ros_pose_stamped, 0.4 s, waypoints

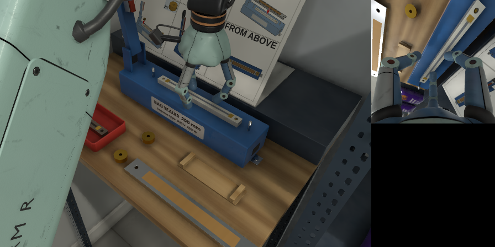R 553 -41 102, -4 1 -100, 91 -40 -4, 53, tips 0 -36 147, 30 17 146, -30 17 147. Base. Camera 48 -141 517, 70 17 -70, 28 -96 4
pose: {position: {x: 0.5528, y: -0.0409, z: 0.1017}, orientation: {x: -0.837, y: -0.547, z: 0.012, w: 0.014}}
gripper: {position: 0.0535}
thumb: {thumb_x: 0.0000, thumb_y: -0.0357, thumb_z: 0.1468}
index: {index_x: 0.0299, index_y: 0.0170, index_z: 0.1464}
middle: {middle_x: -0.0296, middle_y: 0.0172, middle_z: 0.1468}
base: {forward: 0.0000, left: 0.0000, turn_left: 0.000}

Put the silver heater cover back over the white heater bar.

pose: {position: {x: 0.4021, y: -0.0731, z: 0.0627}, orientation: {x: -0.839, y: -0.543, z: 0.005, w: 0.006}}
gripper: {position: 0.0631}
thumb: {thumb_x: 0.0000, thumb_y: -0.0400, thumb_z: 0.1467}
index: {index_x: 0.0342, index_y: 0.0196, index_z: 0.1463}
middle: {middle_x: -0.0339, middle_y: 0.0198, middle_z: 0.1467}
base: {forward: -0.0001, left: 0.0001, turn_left: 0.000}
